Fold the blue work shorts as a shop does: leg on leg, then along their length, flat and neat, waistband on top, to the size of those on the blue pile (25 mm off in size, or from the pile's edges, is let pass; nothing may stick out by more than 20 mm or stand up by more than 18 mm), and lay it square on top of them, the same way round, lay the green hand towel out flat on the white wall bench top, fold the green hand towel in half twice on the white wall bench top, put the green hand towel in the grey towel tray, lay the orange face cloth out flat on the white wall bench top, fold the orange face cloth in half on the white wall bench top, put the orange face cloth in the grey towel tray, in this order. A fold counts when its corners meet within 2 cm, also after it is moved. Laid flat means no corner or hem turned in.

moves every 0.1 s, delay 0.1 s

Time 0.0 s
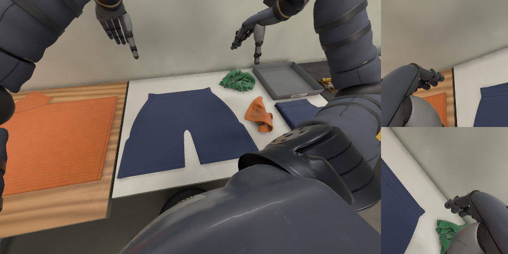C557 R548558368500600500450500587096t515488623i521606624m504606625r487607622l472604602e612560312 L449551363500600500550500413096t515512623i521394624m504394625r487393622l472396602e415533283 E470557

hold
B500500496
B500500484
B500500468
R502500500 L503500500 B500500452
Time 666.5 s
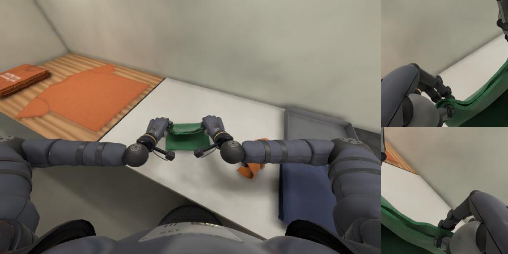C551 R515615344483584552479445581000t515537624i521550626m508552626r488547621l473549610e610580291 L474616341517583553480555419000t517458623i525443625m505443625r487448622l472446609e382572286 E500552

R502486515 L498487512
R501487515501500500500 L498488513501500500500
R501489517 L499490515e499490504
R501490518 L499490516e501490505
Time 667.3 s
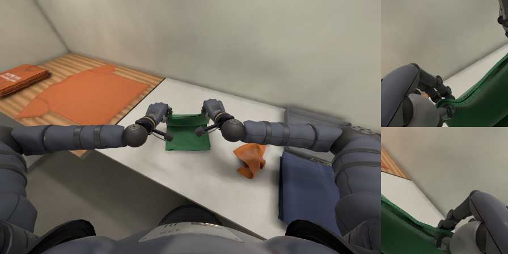C551 R516606358483584552479445581000t515537624i521550626m508552626r488547621l473549610e609573296 L473607354517583553479555419000t517458623i525443625m505443625r487448622l472446609e383565290 E500552

R500496520498500500500 L500496520497500500500
R500498520497500500500 L500498520497500500500
R500501520495500500500e494491508 L500501520496500500500
R500503520495500500500e494490508 L500503520495500500500
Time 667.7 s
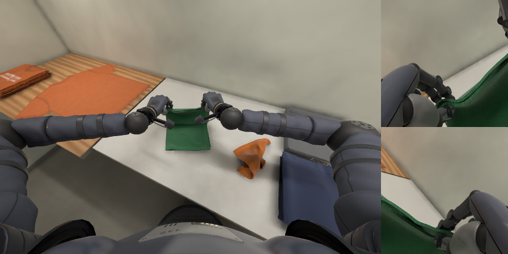C551 R516604367483586549479449583000t515537624i521550626m508552626r488547621l473549610e606570298 L473606363517586549479551417000t517458623i525443625m505443625r487448622l472446609e385562293 E500552

R500505520495500500500 L500504520495500500500
R500506520495500500500 L500506519495500500500
R500507519495500500500 L500507519495500500500
R500507519495500500500 L500508519495500500500e510493510
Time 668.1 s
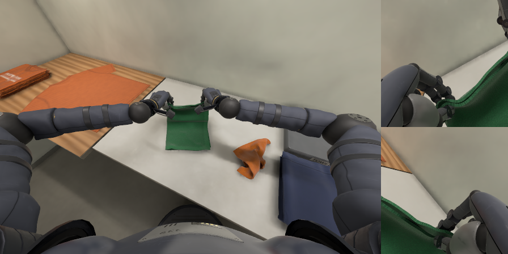C551 R516607376483589541479456587000t515537624i521550626m508552626r488547621l473549610e603568302 L473608371517589542479545413000t517458623i525443625m505443625r487448622l472446609e388561296 E500552

R501509518494501500500 L500509518494500500500
R501511517494500500500 L500510517494500500500
R500512516495500500500 L500511516495500500500
R500512516495500500500 L499513515495500500500
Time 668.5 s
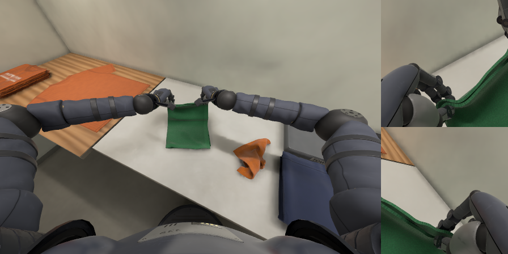C551 R516611383483593534479463591000t515537624i521550626m508552626r488547621l473549610e599567305 L473612379517593534479537409000t517458623i525444625m505443625r487448622l472446609e393559300 E500552

R500513516495500500500 L499513515495500500500i495517493
R500513516495500500500e488495508 L500513516495500500500
R501513516495500500500e487497508 L500512516495500500500
R501512516495500500500e487499507 L500512516495500500500t504469483i498518492l500501500
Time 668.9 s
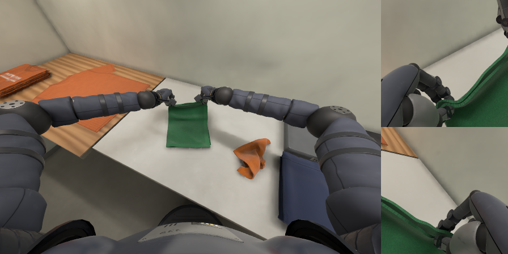C551 R516617390483595526479470593000t515537624i521550626m508552626r488547621l473549610e594566308 L473618385517595527479530407000t515458623i521443625m505443625r487448622l472446609e398558304 E500552

R500513515496500500500e486501507 L500512516496500500500
R500512516497501500500 L500512516496500500500
R500512516496501500500 L499513516496500500500r500501500
R500512516495500500500 L500512516496500500500
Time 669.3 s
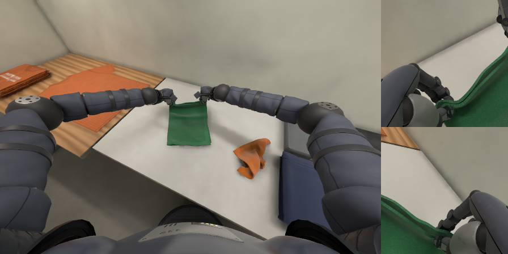C551 R516623397483596520479476595000t515537624i521550626m508552626r488547621l473549610e587566311 L473624392517596520479523405000t516458623i522443625m505443625r487448622l472447609e404558308 E500552

R500510517 L500510517
R500507517 L500507517
R500504511 L500504510
L500501503
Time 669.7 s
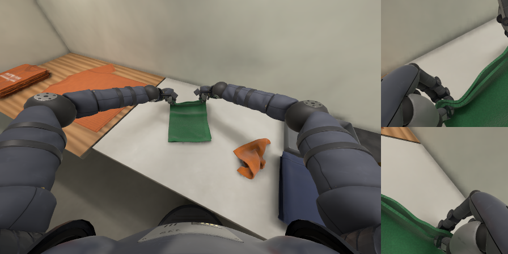C551 R516627403483597517479480596000t515537624i521550626m508552626r488547621l473549610e581567313 L473628399517597517479521404000t516458623i522443625m505443625r487449622l472447609e410559310 E500552

hold
hold
hold
hold
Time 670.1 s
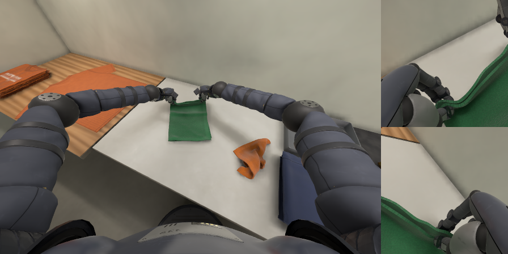C551 R516627404483597517479480596000t515537624i521550626m508552626r488547621l473549610e581567313 L473628399517597518479521404000t516458623i522443625m505443625r487449622l472447609e410559311 E500552

R503495496502500500500 L502495495501500500500e496495498
R506489491504500500500 L505490489504500500500
R507486488506500500500 L507487486506500501500
R506487488506500500500 L506488486506500500500
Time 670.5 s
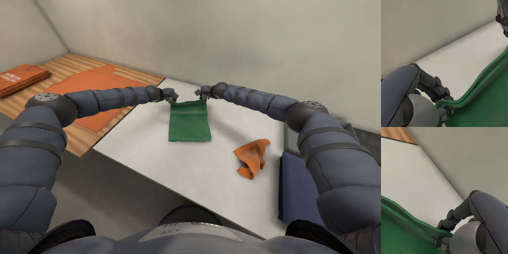C551 R517625402483596521479476595000t515537624i521550626m508552626r488547621l473549610e586567311 L475626397517596521479524405000t516458623i522443625m505443625r487449622l472447609e407560309 E500552

R505487489505500500500 L504487487505500500500
R503488488505500500500 L503489486505500500500
R502487487506500500500 L502488486506500500500
R501487487506500500500 L501487486506500500500
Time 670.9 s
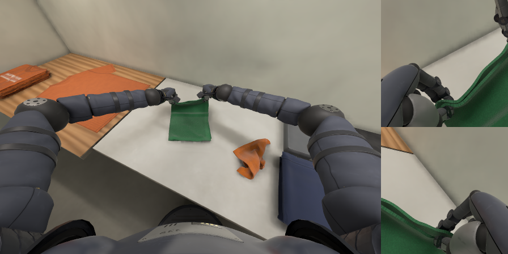C551 R519619397483594529479468592000t515537624i521550626m508552626r488547621l473549610e593568307 L476621391517594529479532408000t516458623i522443625m505443625r487449622l472447609e401562306 E500552

R501486487506500500500e512500494 L500486486506500500500
R500488486506500500500e512500493 L500488486506500500500e489501494
R500488486506500500500 L500488487506500500500i498519492e489499493
R500488486506500500500 L500488486506500500500
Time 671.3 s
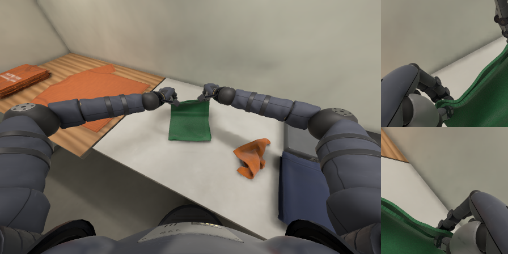C551 R519613391483591538479459589000t515537624i521550626m508552626r488547621l473549610e599568304 L477614385517591538479541411000t516458623i522443625m505443625r487449622l472447609e396562303 E500552

R500489485507500500500 L500490485507500500500
R500490484507500500500 L500491484507500500500
R499492483507499500500 L500492484507500500500
R500493483506499500500 L500493483506500500500
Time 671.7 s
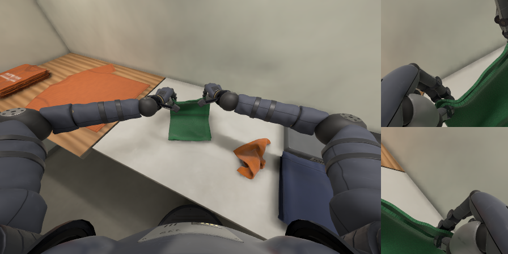C551 R519608385483587547479450584000t516537624i521550626m508552626r488547621l473549610e603571301 L477609379517587547479550416000t516458623i523443625m505443625r487449622l472447609e392564299 E500552

R500494482506500500500 L500494482506500500500
R500495482507500500500e508505492 L500495482507500500500
R500497481506500500500 L500497482506500500500
R500500481505500500500 L500500482505500500500e494506493
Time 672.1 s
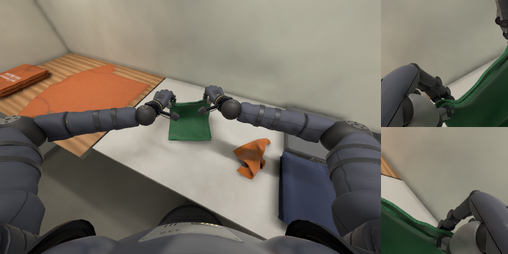C551 R519605378483582555479442579000t516537624i521550626m508552626r488547621l473549610e607573297 L477607372517581556480558421000t516457623i523443625m505443625r487449622l472447609e389567295 E500552

R500503482504500500500 L500504482504500500500e495505494
R500506483 L500507483
R500508484502500500500 L500508484502500500500
R500510484502500500500 L500509484
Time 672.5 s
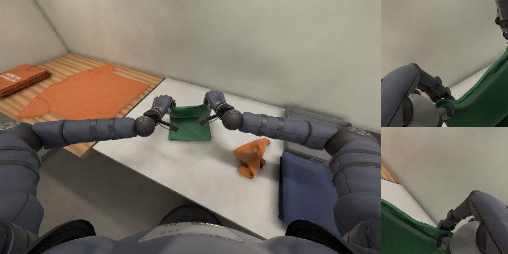C551 R519607370483579559479439576000t516537624i521550626m508552626r488547621l473549610e609577294 L477608365517579559480562424000t516457623i523443625m505443625r487449622l472447609e387570293 E500552

R500510484 L500510484m500512495
R500510484 L500510484
R500510485 L500510484
R500510485 L500511485
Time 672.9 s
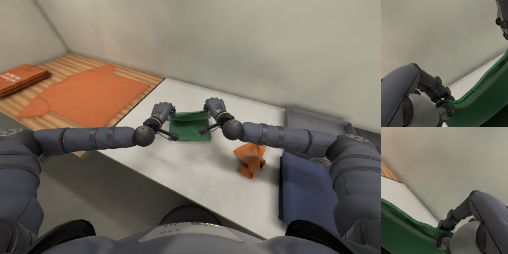C551 R519611363483578560479437575000t516537624i521550626m508552626r488547621l473549610e610581291 L477613358517578560480563425000t516457623i523443625m504443626r487449622l472447609e386574290 E500552

R500511485e502504495 L500511486t503469483e499505497
R500512486 L500511486e500505497
R500512487 L500512486e499506496
R500513486499500500500 L500513486
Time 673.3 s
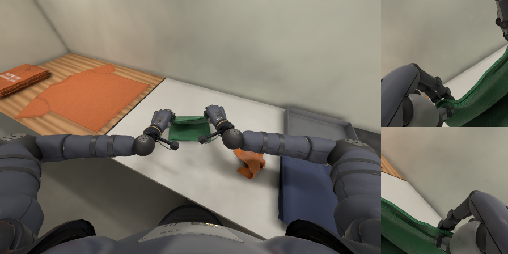C551 R519616357483578560479437575000t516537624i521550626m508552626r488547621l473549610e611583288 L477618352517578560480563425000t516457623i523443625m504443626r487449622l472447609e386577289 E500552

R500512487 L500512487499500500500
R500512487499500500500 L500513487
R500513487 L500513488499500500500
R500513488499500500500 L500514488
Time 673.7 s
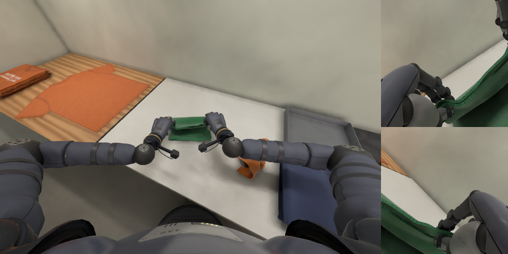C551 R519621351483579559479438576000t516537624i521550626m508552626r488547621l473549610e611587285 L477623346517579560480562424000t516457623i523443625m504443626r487449622l472447609e386581286 E500552

R500514488498500500500 L500513488498500500500
R500513489 L500513489
R500508493 L500508493
hold
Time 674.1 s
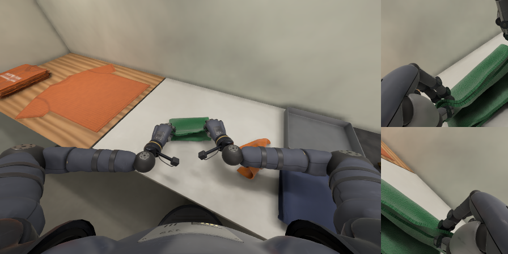C551 R519627347483580558479440577000t516537624i521550626m508552626r488547621l473549610e611589283 L477629341517580558480560423000t516458623i523443625m504443626r487449622l472447609e386584285 E500552

hold
hold
R500502499 L500501498
R500503497 L500502496
R500504496 L500504495
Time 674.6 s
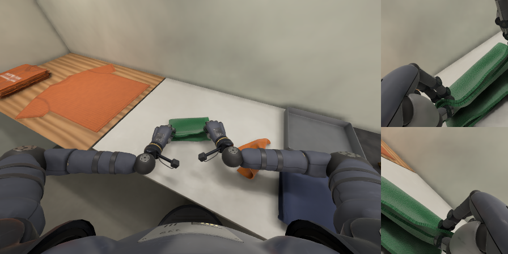C551 R519628346483580558479440577000t516537624i521550626m508552626r488547621l473549610e611590283 L477630340517580558480560423000t516458623i523443625m504443626r487449622l472447609e386584284 E500552

R500504497 L500504495e500500501
R500505497e500499501 L500504495
R500505496e500499501 L500504496
R500504496e500501499 L500505496
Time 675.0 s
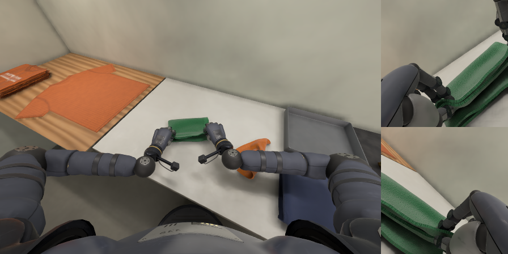C551 R519630345483580558479440577000t516537624i521550626m508552626r488547621l473549610e611590283 L477631338517580558480560423000t516458623i523443625m504443626r487449622l472447609e386585284 E500552

R500505497t504534483 L500504496
Rt503527488i498485493m496491495r499503501l499503500 L500502498t502477489i497515494m500508496r500498500l500499500
Rt501512496i499497497m496499497r499507501l499505500 L500500501t500494498i497505498m500502499r500494500l500494500
R500499502t499497500i499509500m498507499r500514501l499516501 L500499503t499508501i498497500m500496500r500490500l500493500
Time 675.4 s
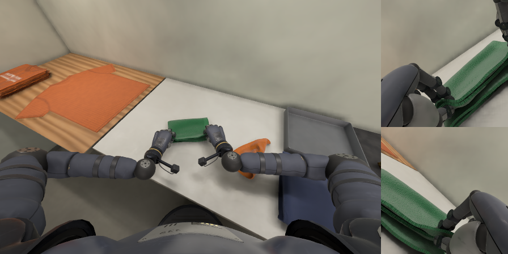C551 R519631344483580558479440577000t516537624i524550625m506552626r487548622l472550609e611591282 L477633337517580558480560423000t516458623i523443626m504443626r487448622l472447609e386585284 E500552

R499499503t499499500i496508500m499504499r500508500l500508500 L501499503t499508502i498498500m500497500r500492500
R499498503t500490501i498512499m500511499r501508499l500509500 L501499502t499514501i499494499m500493499r500491500l501493500
R499498502t500494501i498507499m499507500l501503499 L501498502t499508501i500496500m500497500r500497500
R499498501t500491500i499508500m500509500r500509500l501507499 Lt500508500i500493500m500494500r500494500l500492500
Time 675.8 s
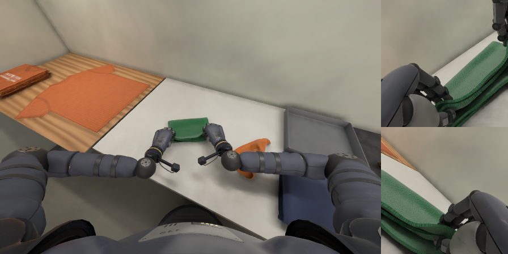C551 R519631345483580558479440577013t515533624i521561625m504561625r488559621l472561610e611591283 L477632338517580558480560423015t515468625i521439625m504438625r487438622l472438609e386585284 E500552

R499498500t500496500i500503501m500503501r500506500 L501498500t500502499i500497500m500497500r500497500l500495500
R500498497t500496500i501503501m500503500r500506500l500506500 L500498497t500503500i500496500m500496500r500495500l500495500
R500498493r500503500 L500498493i500498500
R500499489 L500499489
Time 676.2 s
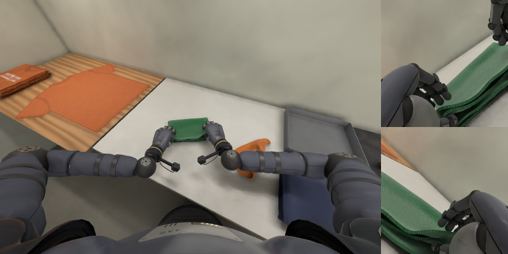C551 R519630344483580558479440577024t515527624i521566626m504567625r488567621l473568609e611591282 L477631338517580558480560423024t515473624i521434625m504434625r487433622l473431609e386585284 E500552

R500499486 L500499486
R500499485 L500498485
R500498485 L500498484
R500495485 L500496485
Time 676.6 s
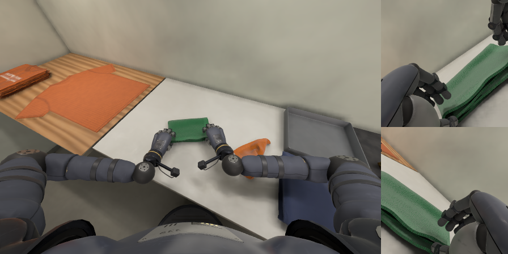C551 R519630338483580558479440577026t515527624i521567626m504567625r488568621l472569609e612592280 L477631332517580558480560423026t515474625i521433625m504433625r487432622l473431609e385587282 E500552

R500494486 L500494487e498498500
R500495492 L500495492e499497502
Le500499501
hold
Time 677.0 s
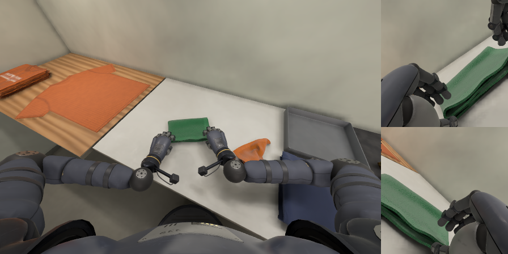C551 R519627334483580558479440577026t515527624i521567626m504567625r488568621l472569609e613592279 L477629327517580558480560423026t515474625i521433625m504433625r487432622l473431609e385586282 E500552

hold
R501494502498494498500t500498500i500502500m500502500r500502500l500503500e508484504 L499494503498506502500t500502500i500498500m500498500r500498500l500497500
R503488505496488495500t500496500i500503500m500503500r500503500l500504500 L498487506496511504500t500503500i500497500m500496500r500497500l500496500
R505486509495486494500t500496500i500504500m500504500r500504500l500504500 L496485508495512505500t500504500i500496500m500496500r500496500l500496500
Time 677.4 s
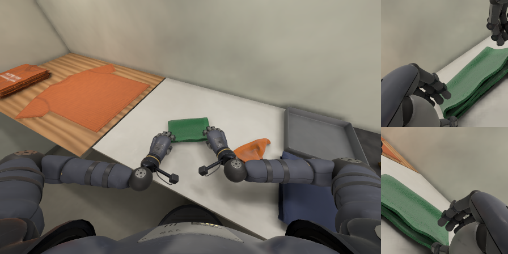C551 R519626334482581555473442577027t515526624i521568626m504568625r488569622l472571609e616586281 L477627328518581555474558423028t514475625i521432625m504432625r487431622l473429609e382581282 E500552

R505487510495485495500 L495487510495512505500m500497500l500497500
R506489512496485495500t500496500i500504500m500504500r500504500l500503500 L494489512495512505500t501504500i500496500m500497500r500497500l500497500
R507492513496486495500l500503500 L494492513495512505500m500497500r500497500l500497500
R506496512495486495500t500496500i500504500m500503500r500503500l500504500 L494496512495513505500t500503500i500497500m500497500r500497500l500497500
